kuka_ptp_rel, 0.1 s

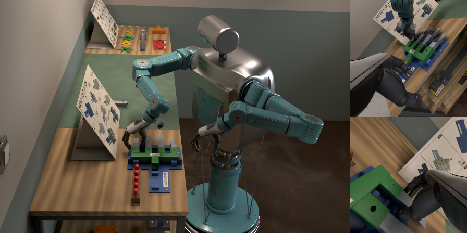R joints 101 3 -97 85 56 -95 110, 565 4 39, -1 1 -100, 88 -47 -1, 37, tips 15 20 125, 24 72 126, 6 72 125. L joints 126 90 -101 130 102 -64 -4, 407 300 143, -1 0 -100, -71 70 0, 47, tips 15 -15 124, 24 -78 125, 7 -78 125. Torso joints 220. Base. Camera 1357 1408 1137, -50 -70 -50, -83 56 5

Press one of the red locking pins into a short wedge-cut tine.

R: PTP_REL {A1 -0.07, A2 -0.17, A3 0.06, A4 -0.27, A5 0.05, A6 -0.27, A7 0.30}
R: GRIP(36.4)
L: GRIP(47.7)
